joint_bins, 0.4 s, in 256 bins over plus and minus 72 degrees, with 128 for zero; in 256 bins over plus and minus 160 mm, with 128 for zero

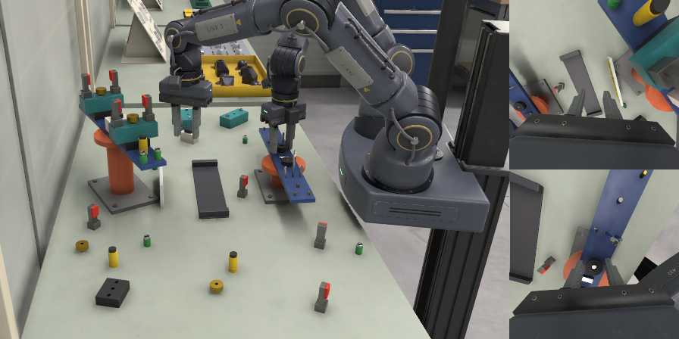R joints -24 41 16 117 -40 43 -59, 335 -3 949, 0 0 -100, -76 -64 0, 40. L joints -1 43 18 77 -34 71 -70, 552 141 1032, 0 0 -100, 99 -15 0, 33. Torso joints 577. Base. Camera 305 1297 1536, 7 -89 -45, -99 -10 4

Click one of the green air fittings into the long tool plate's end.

130 128 130 128 127 129 118 0 128 128 128 128 128 128 128 77 128 128 128 128
